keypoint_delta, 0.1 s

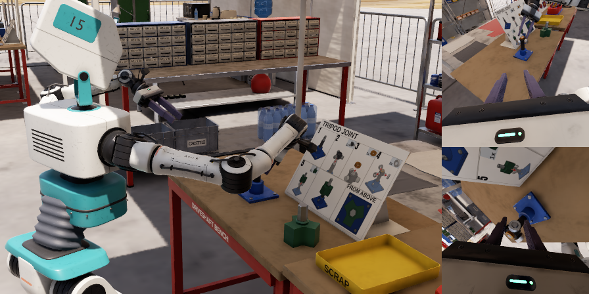R 170 615 1689, -22 72 66, -49 50 -71, 48. L -176 514 1946, 76 53 -38, -45 1 -89, 48. Base. Camera 743, 0 31 95, 100 0 0

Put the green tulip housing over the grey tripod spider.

R515484477501500500503501500 L500500500 B500500500
